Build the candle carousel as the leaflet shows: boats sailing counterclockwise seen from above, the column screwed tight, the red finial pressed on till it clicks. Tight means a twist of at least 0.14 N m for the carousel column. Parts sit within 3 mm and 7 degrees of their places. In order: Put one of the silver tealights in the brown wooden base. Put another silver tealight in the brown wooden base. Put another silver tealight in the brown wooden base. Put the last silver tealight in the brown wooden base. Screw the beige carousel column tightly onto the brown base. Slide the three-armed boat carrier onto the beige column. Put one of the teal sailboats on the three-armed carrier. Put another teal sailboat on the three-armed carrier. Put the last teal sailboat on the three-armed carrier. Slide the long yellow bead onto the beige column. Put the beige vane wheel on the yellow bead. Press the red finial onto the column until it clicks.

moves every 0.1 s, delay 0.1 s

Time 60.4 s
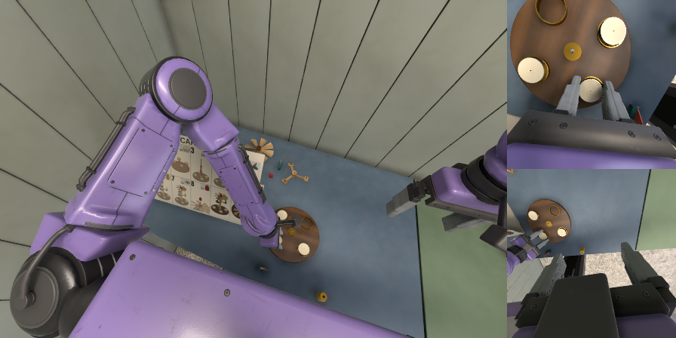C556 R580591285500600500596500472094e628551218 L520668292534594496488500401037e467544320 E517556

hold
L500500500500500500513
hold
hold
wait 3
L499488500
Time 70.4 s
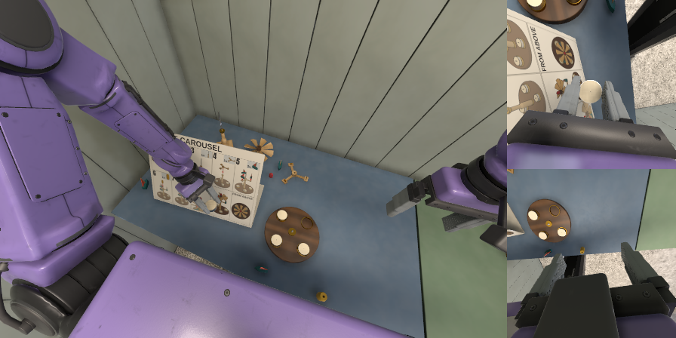C556 R580591285500600500596500472094e628551218 L466644311534590472436500423037e437514303 E517556

L549532474500492500500
L557527479500485500500
L563522485501480499500
L566514493501474499500
L568508499501470499500
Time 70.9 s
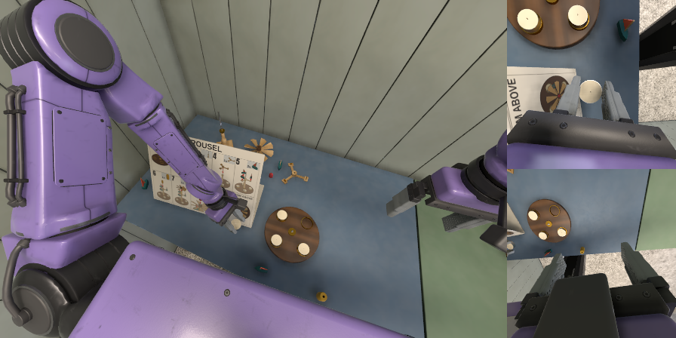C556 R580591285500600500596500472094e628551218 L487657301537590477447500415037e439528316 E517556

L567502506500467499500
L566498510500465499500
L564495513500464499500
L563494514500464499500
L563493515501464499500
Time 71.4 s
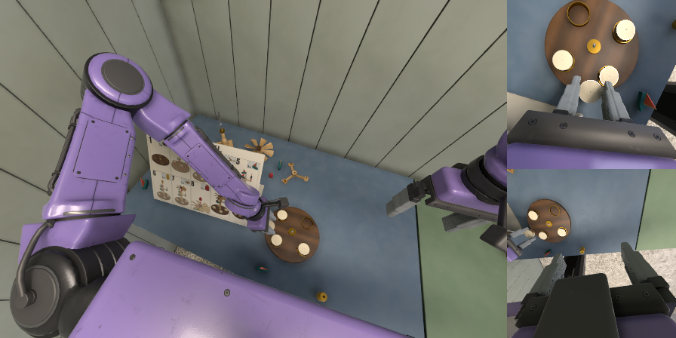C556 R580591285500600500596500472094e628551218 L517659302543590497492500400037e440549327 E517556

L562494514501464499500
L561496513501464499500
L557501512500466499500
L542511509500475499500
L525519505500485499500
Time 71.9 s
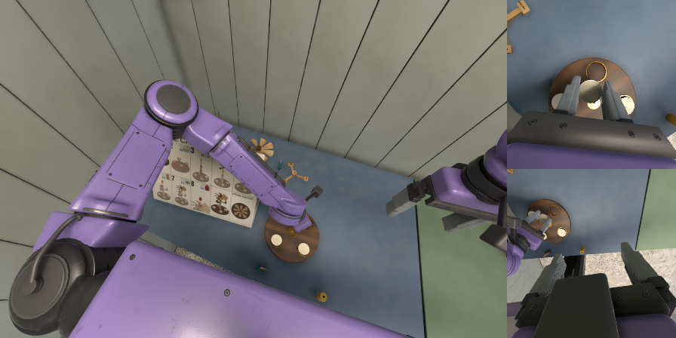C556 R580591285500600500596500472094e628551218 L543657308539590519544501410037e459560327 E517556

L510517502
hold
hold
hold
hold
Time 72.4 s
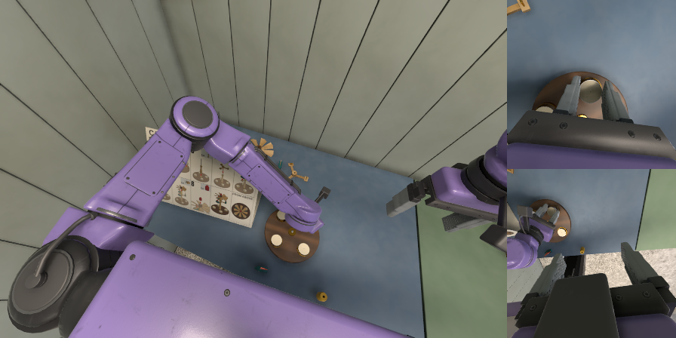C556 R580591285500600500596500472094e628551218 L549662310537590524555500417037e466566325 E517556

L501506500
L501512500
L501515500
L501514500
L500509500
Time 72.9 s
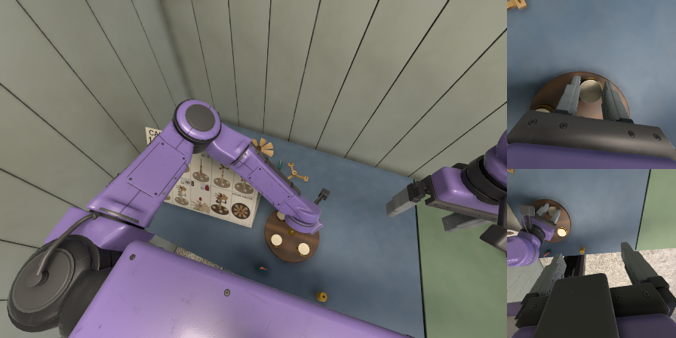C556 R580591285500600500596500472094e628551218 L550666310536590524555500417037e467568325 E517556

hold
hold
hold
L500501500500500500513
hold
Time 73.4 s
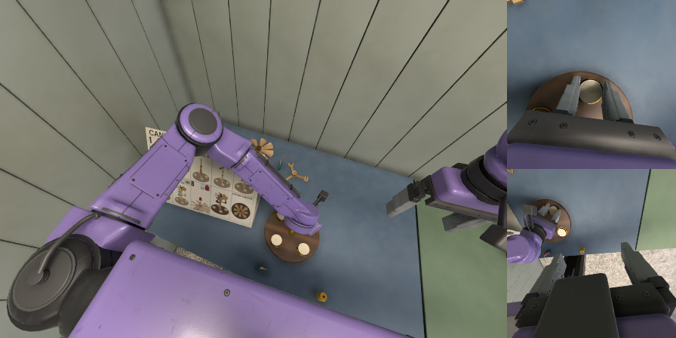C556 R580591285500600500596500472094e628551218 L550668310537590524555500417037e467570325 E517556

hold
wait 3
R509507505 L500487500
R519515510 L499475503500498500496
R533526517 L497464516500492501500
R542533522 L494464532499484501495
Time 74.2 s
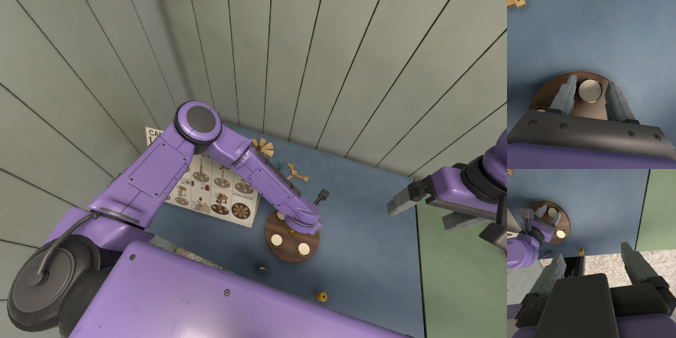C556 R583593287500600500596500472094e629552218 L550664310537590525556500417046e467568325 E517556

R547537525 L490469550499476502500
R547537525 L486476560498471502496
R540532522 L482480563498469502500
R531524516 L478480562497469502500
R518514509 L474478559497470501500
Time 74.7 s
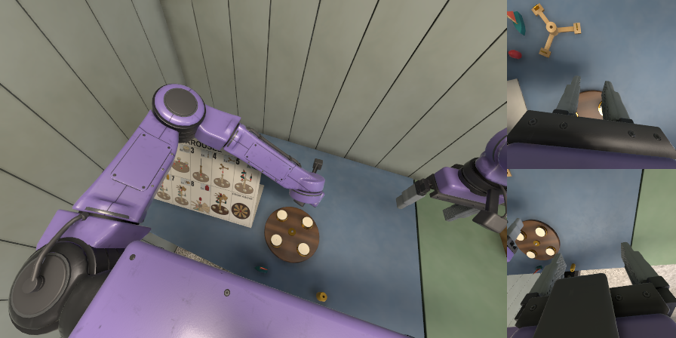C556 R601608297499600499596501471094e630558218 L545652330524591533581500441037e460560327 E517556

R508506504 L471476557498472501497
L468475554498474501500
L468476551498476501500
L471479543498480501500
L474482536499483501500
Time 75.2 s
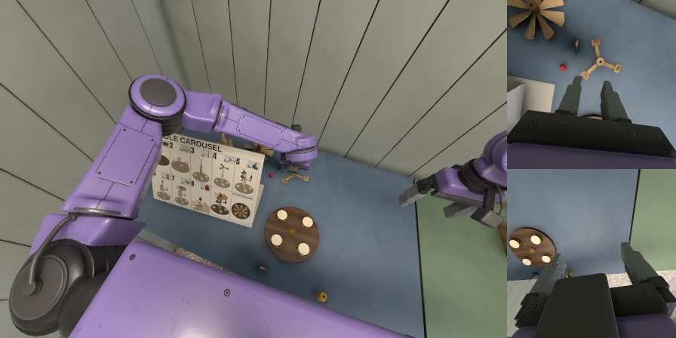C556 R606611299500600500596500471094e630559219 L532641355508593536598500479034e451556328 E517556

L472481535498483500500
L467478538498480500500
L461475541496477500500
L456475541495476500500
L453475540494474499500
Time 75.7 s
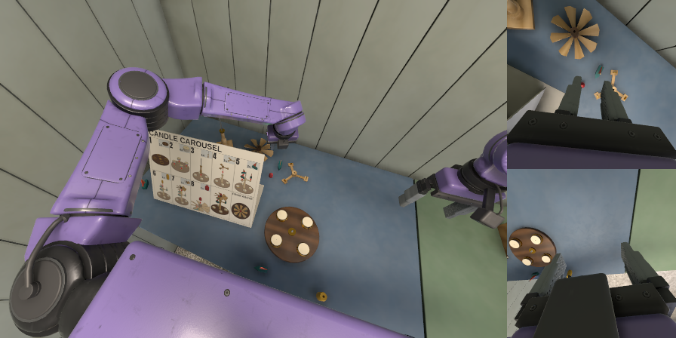C556 R606611299500600500596500472094e630559219 L518632372498594534600500509034e444553328 E517556

L451475538493473498500
L450476534492472497500
L448476532492472496500
L446476529492472496500
L445476528492472495500
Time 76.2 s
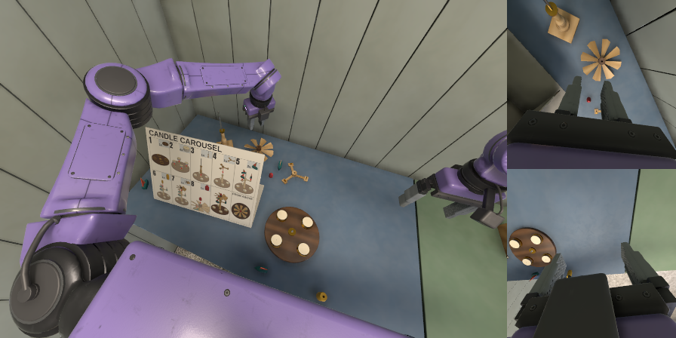C556 R606611299500600500596500472094e630559219 L497621388490597520588499548034e436551327 E517556

L445477527492471493500
L446479526492471492500
L448484525493472492500
L452493524494474492500
L465507517496481495500
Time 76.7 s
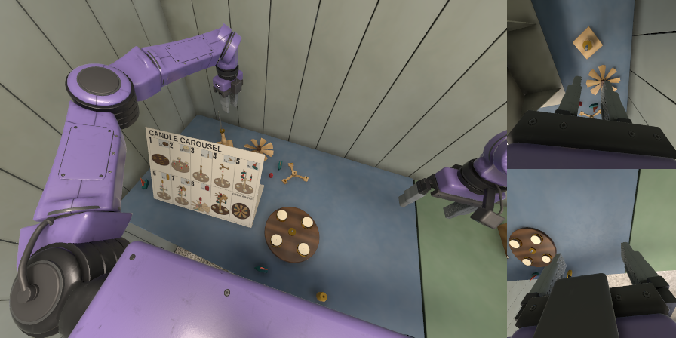C556 R606611299500600500596500472094e630559219 L473612400495600504559499581034e430552327 E517556

L481518510498490497500
L493518504
L499509501500499500500
hold
hold
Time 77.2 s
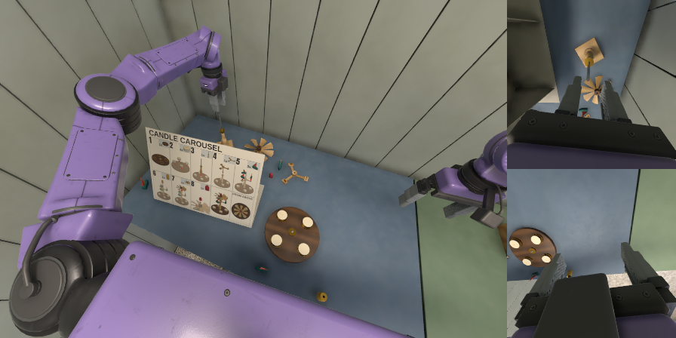C556 R606611299500600500596500472094e630559219 L464616404500600500545500590034e429556328 E517556

L500500500
L500502500
L498509498
L496517497
L496525496
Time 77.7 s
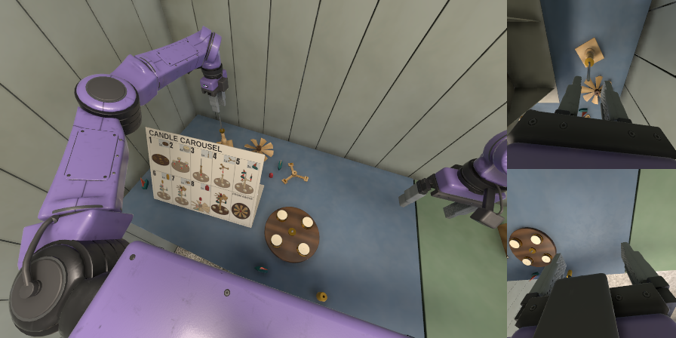C556 R606611299500600500596500472094e630559219 L464617404500600500544500590034e429557328 E517556

L497530497
L498532498
L499531500
L500528500
L501523500
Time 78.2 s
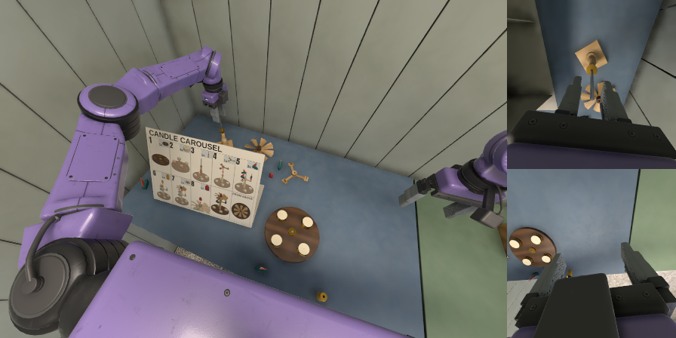C556 R606611299500600500596500472094e630559219 L462629403500600500544500590034e427562328 E517556

L501514500
hold
hold
L500500500501500500466
hold
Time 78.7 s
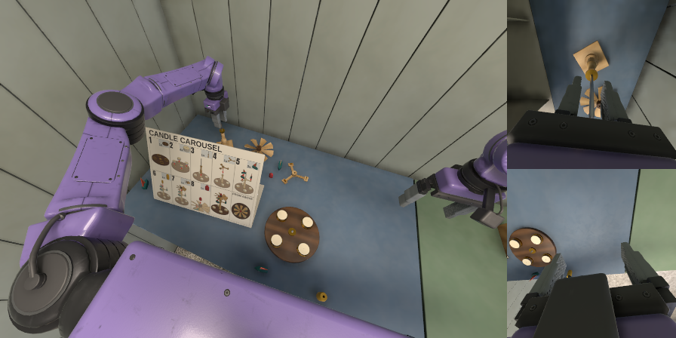C556 R606611299500600500596500472094e630559219 L463636403500600500544500590034e427565329 E517556

L500500500500500500500
hold
L500500500
hold
hold
L500488500
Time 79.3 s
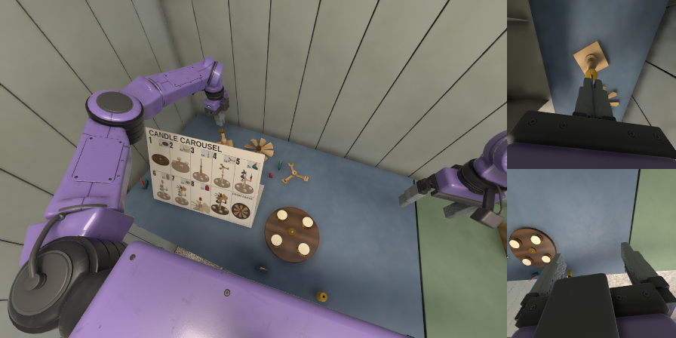C556 R606611299500600500596500472094e630559219 L462636403500600500544500590005e427565329 E517556

L500475500
L500460499
L502455495500499500500
L512465483500496500500
L522481469500492500500
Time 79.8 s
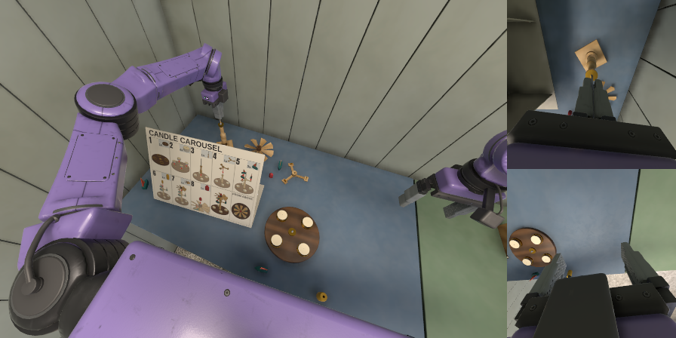C556 R606611299500600500596500472094e630559219 L463624403500600501544499590005e426559328 E517556

L531499457500490500500
L536508451499490500500
L540512449499491500500
L543511450499493500500
L545508452
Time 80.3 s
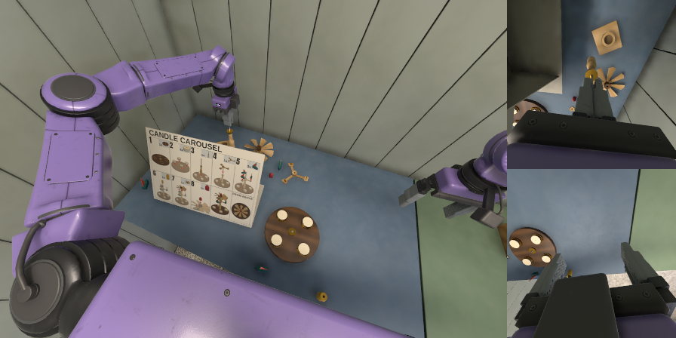C556 R606611299500600500596500472094e630559219 L476622386500600501532499595005e419554325 E517556

L546507454
L546505456
L544504458500502499500
L539502463
L535501467499503499500
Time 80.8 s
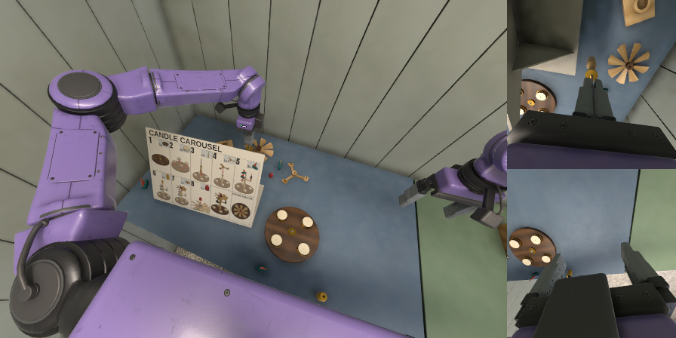C556 R606611299500600500596500472094e630559219 L495625366499600501529499596005e423553326 E517556

L536500465499503500500
L539501460499503500500
L541500454500504500500
L540499450500504500500
L538497447500504500500e528494500
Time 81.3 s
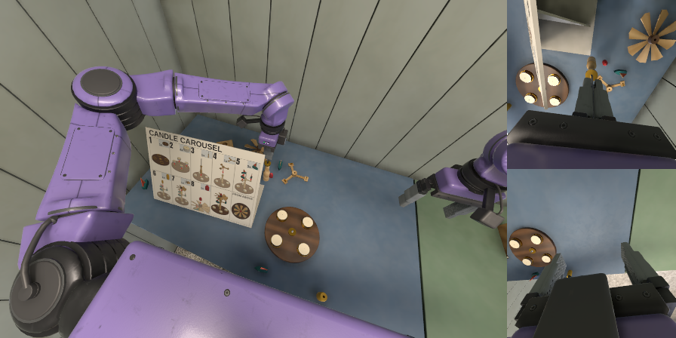C556 R606611299500600500596500472094e630559219 L512625349500600500533500594005e433553327 E517556

L535497445500504499500e528494499
L531496443500504499500
L527495441500504500500
L524494440499504500500
L522494439499504500500
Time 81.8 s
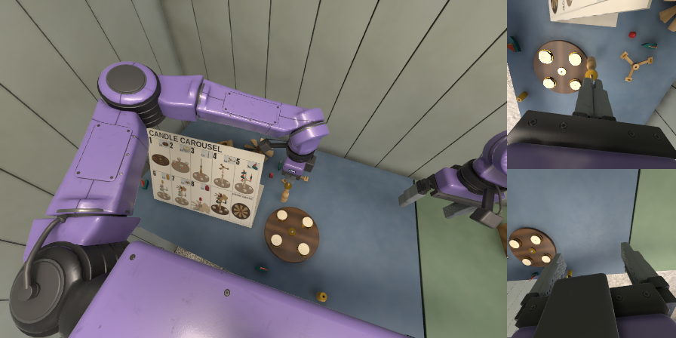C556 R606611299500600500596500472094e630559219 L527624325500600501539499592005e446550327 E517556

L520498440499504500500
L518502443500503500500
L513512459
L508519476
L503517492499501499500
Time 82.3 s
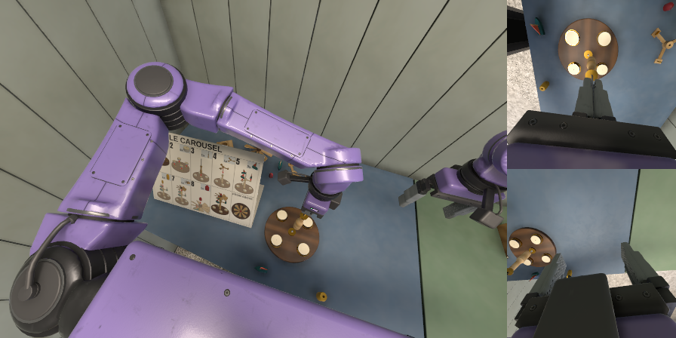C556 R606611299500600500596500472094e630559219 L536624300500600501544499590005e459550325 E517556

hold
hold
hold
hold
hold
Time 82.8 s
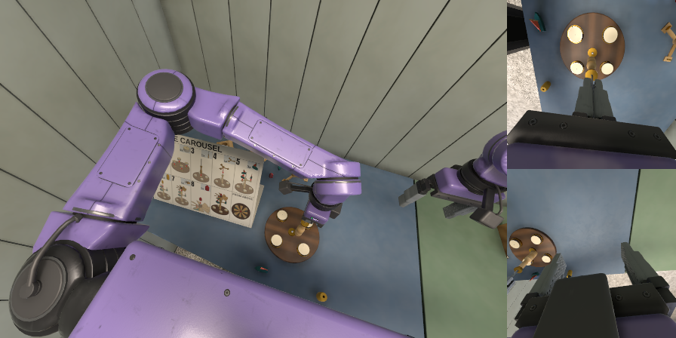C556 R606611299500600500596500472094e630559219 L537629298500600500544500590005e460553325 E517556

L498500501
L496501502
L494501503500500501500
L493501503
L493501503
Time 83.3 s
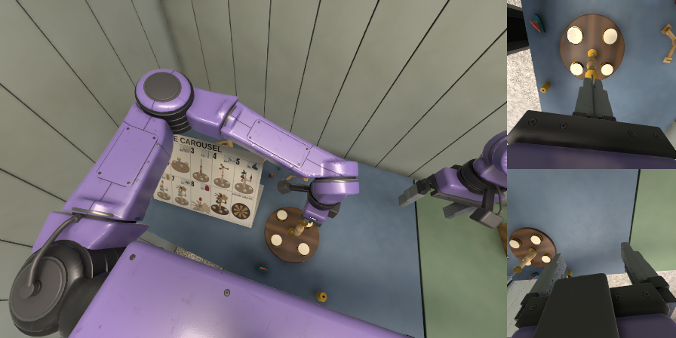C556 R606611299500600500596500472094e630559219 L536629299500600500544500590005e459553325 E517556

L494502503
L495502503
L495503502
L496505501
L498506501
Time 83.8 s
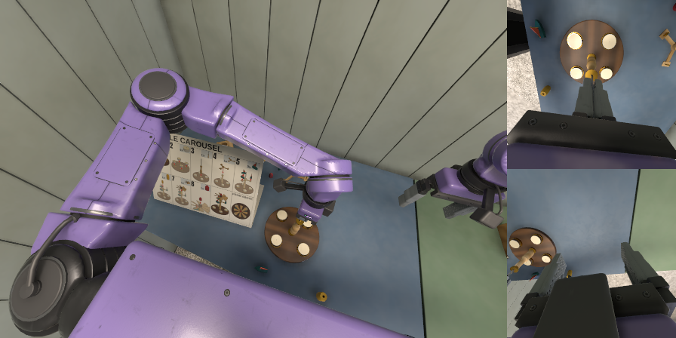C556 R606611299500600500596500472094e630559219 L533630300500600500544500590005e457553326 E517556

L499507500
L500506500
hold
L500502500
hold
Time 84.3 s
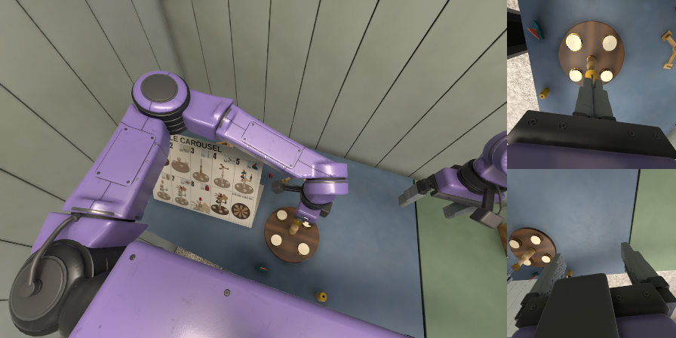C556 R606611299500600500596500472094e630559219 L533632300500600500544500590005e457554326 E517556

hold
L500501500500522500500
L500501500500543501500
L500501500500559501500
L500501500500563500500
L500501500500564501500
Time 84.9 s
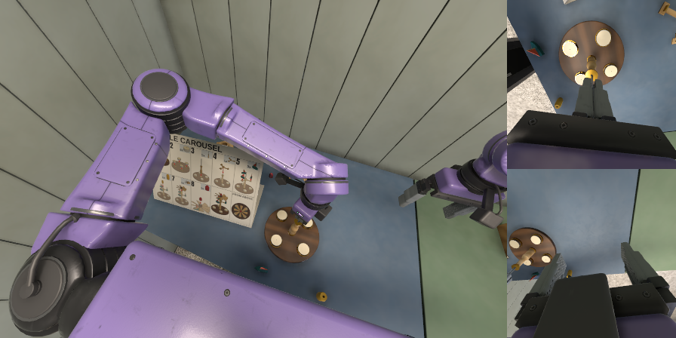C556 R606611299500600500596500472094e630559219 L533632300500600500576500565005e457553326 E517556

L500501500500564501500
L500501500500564501500
L500501500500564501500
L500501500500563501500
L501501500500563501500
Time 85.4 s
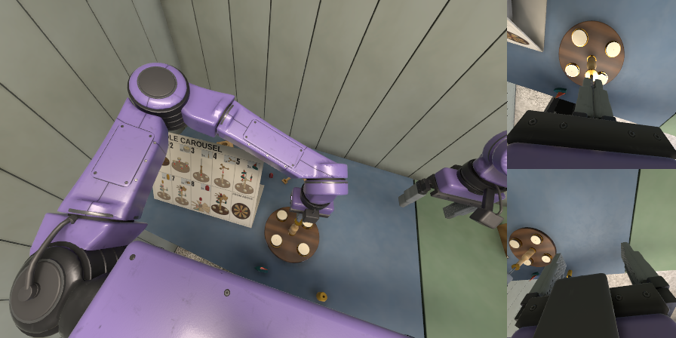C556 R606611299500600500596500472094e630559219 L533632300500600500596500474005e458550325 E517556

L501501500500563501500
L501501500500564501500
L501501500500564501500
L501501500500564501500
L501501500500564501500
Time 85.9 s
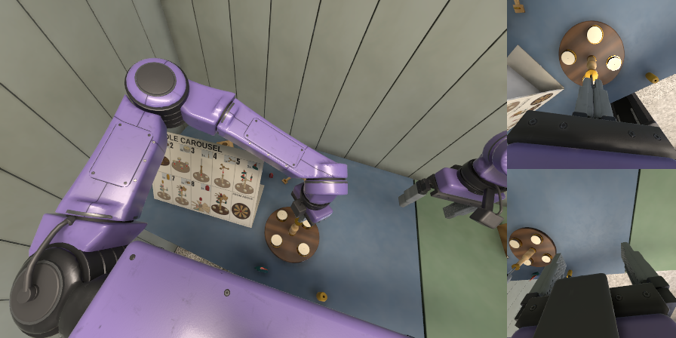C556 R606611299500600500596500472094e630559219 L533632300500600500533500406005e459548324 E517556

L500501500500564501500
L500501500500564501500
L500501500500563501500e504493496
L501501499500563501500
L501501499501564501500
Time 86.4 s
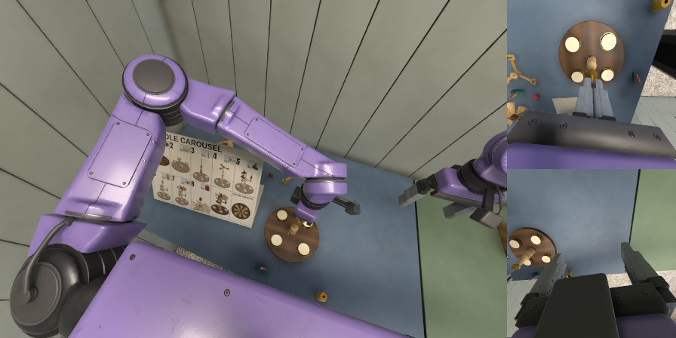C556 R606611299500600500596500472094e630559219 L533632300500600500441500419005e459546323 E517556

L501501499501564501500
L500501500500564501500
L500501500500563501500
L500501500500563501500
L500501499500564501500
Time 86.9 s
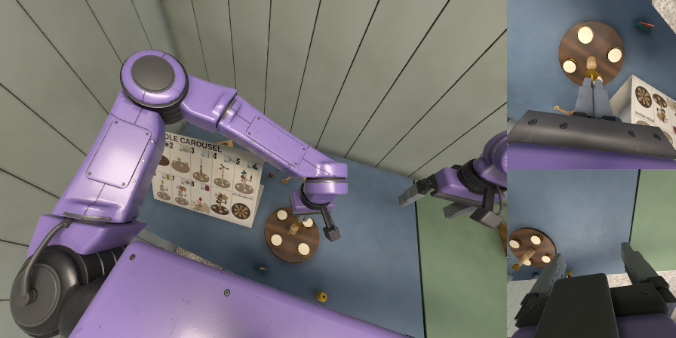C556 R606611299500600500596500472094e630559219 L533632300500600500400500503005e459544322 E517556

L500501499501564501500
L500501499500564500500
L500501499500560500500
L500501499500542500500
hold
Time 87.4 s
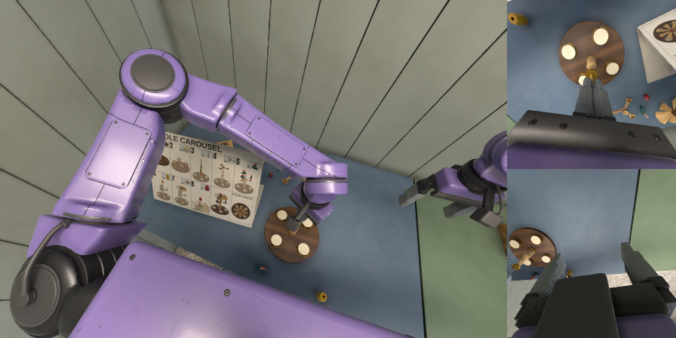C556 R606611299500600500596500472094e630559219 L533632300500600500446500584005e459544322 E517556

L500501499501507500500
hold
hold
L500500500500500500500
hold
hold
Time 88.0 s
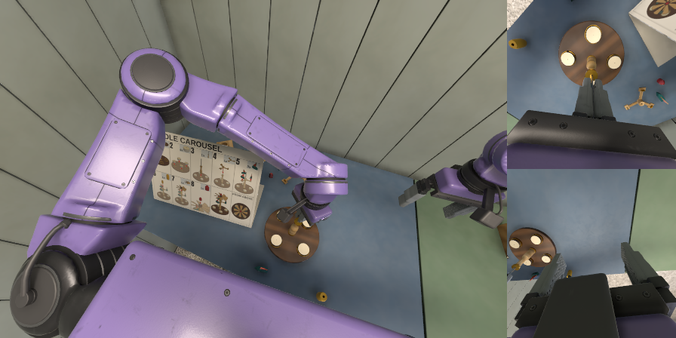C556 R606611299500600500596500472094e630559219 L533632300500600500463500593005e459544322 E517556

hold
L500500500501477500510
L500501499501454500500
L500501499501438500500
L500501500500435500500
L500500500500434500500
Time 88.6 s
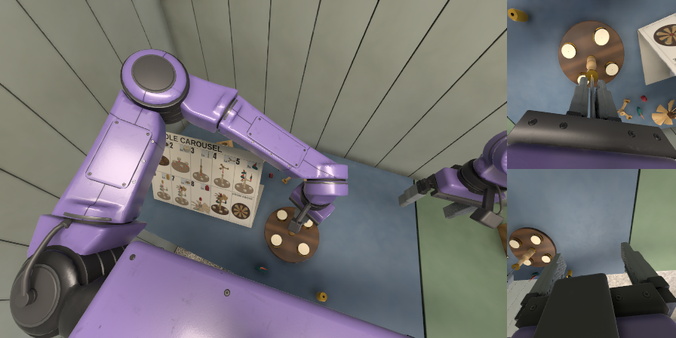C556 R606611299500600500596500472094e630559219 L533633300499600501428499569015e460544322 E517556

L500500500500434499500
L500500500501434499500
L500500500501434499500
L500500500500434500500
L500500500500434500500e499501501
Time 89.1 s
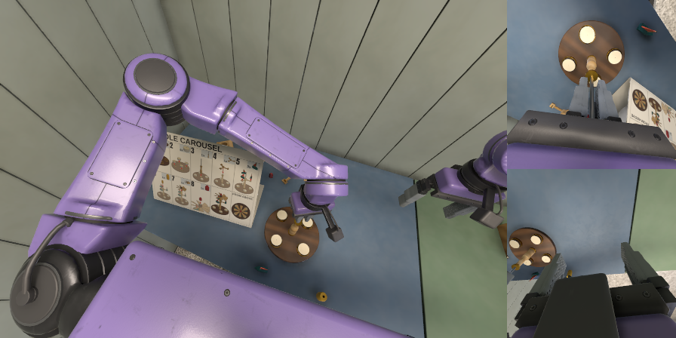C556 R606611299500600500596500472094e630559219 L533633300499600501403500476015e459546323 E517556

L500500500500434500500
L500500500501434499500
L500500500501434499500
L500499500501434499500
L500499500500434500500
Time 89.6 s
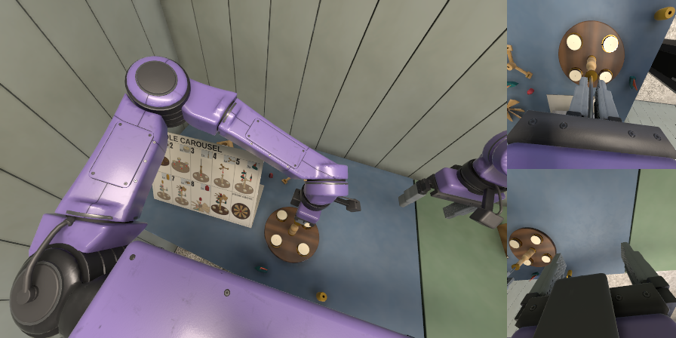C556 R606611299500600500596500472094e630559219 L533633300499600501468500405015e459547324 E517556

L499500500500434500500
L499500500500434500500
L500500500501434499500
L500500500501434500500
L500500500500434500500
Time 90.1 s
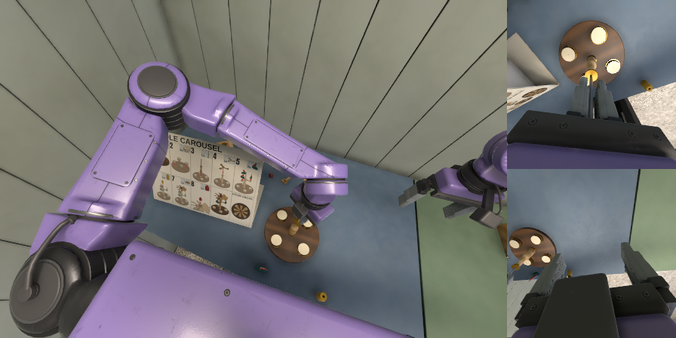C556 R606611299500600500596500472094e630559219 L533633300500600500563501423015e458550325 E517556

L500500500500434500500
L500500500501434499500e498505502
L500500500501434500500
L500500500501434500500
L500500500500434500500
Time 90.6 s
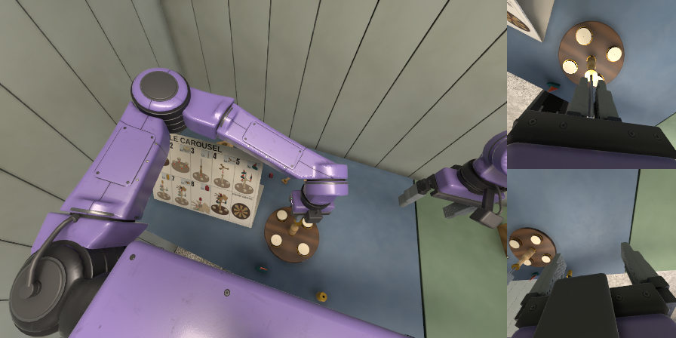C556 R606611299500600500596500472094e630559219 L533633300500600501599500512015e457553326 E517556

L500500500500434499500
L500500500500434499500
L500500500500441500500
L500501500500478500500
L500500500500521500485
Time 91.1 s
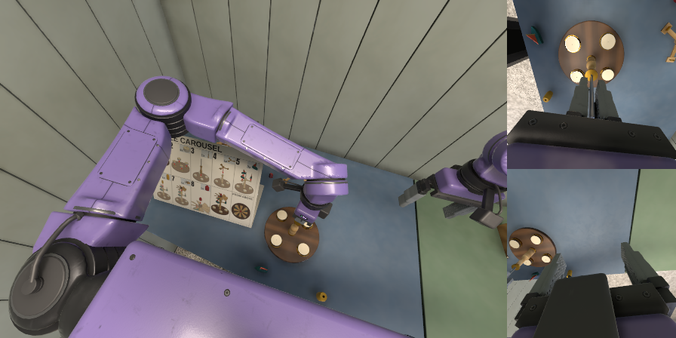C556 R606611299500600500596500472094e630559219 L533633300500600500544500590015e456557327 E517556

L500500500500553500500
L500500500500564501500
L500500500500566501500
L500500500500566500500
L500501500500566500500
